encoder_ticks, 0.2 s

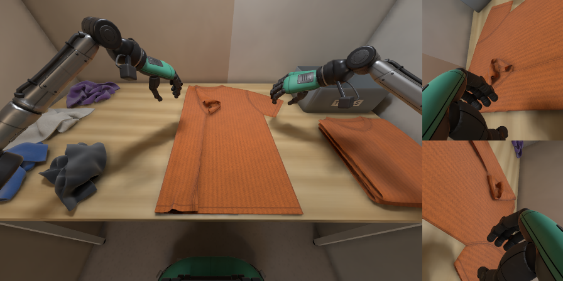R joints 80 58 -56 83 99 -60 -71, 657 -275 103, 47 -6 -88, 20 98 4, 40, tips 15 20 124, 21 74 126, 4 75 126, -13 75 122, -28 76 109. L joints 81 41 -49 91 74 -76 -26, 630 149 143, 23 12 -97, -48 88 -1, 40, tips 15 -20 124, 21 -75 126, 4 -74 126, -12 -75 122, -28 -77 109. Torso joints 162. Base. Head 0 34. Camera 188 0 401, 67 0 -74, 0 -100 0
2962,2705,1406,2996,3170,1367,1246,40,15,20,124,21,74,126,4,75,126,-13,75,122,-28,76,109,2971,2516,1496,3089,2889,1186,1749,40,15,-20,124,21,-75,126,4,-74,126,-12,-75,122,-28,-77,109,162,0,0,2048,2047,2440

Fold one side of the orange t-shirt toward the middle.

2964,2648,1417,2887,3168,1383,1164,40,15,19,124,21,74,126,4,75,126,-13,75,122,-28,76,109,2956,2554,1516,3110,2916,1172,1749,40,15,-19,124,21,-75,126,4,-74,126,-12,-75,122,-28,-77,109,162,0,0,2048,2046,2440
